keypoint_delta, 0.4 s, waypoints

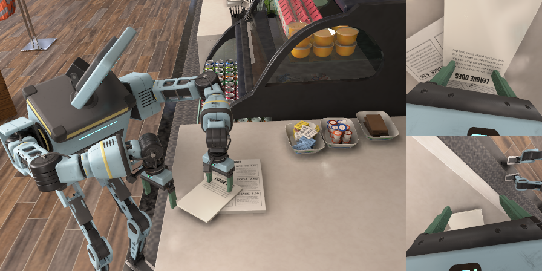R -217 932 1015, 1 100 0, -77 1 64, 110. L -16 1004 1148, -1 100 0, -77 -1 64, 84. Camera 1049, -4 56 83, 100 8 0

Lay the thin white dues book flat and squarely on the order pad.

R498498500499501499499499499 L500500498499500498500500500
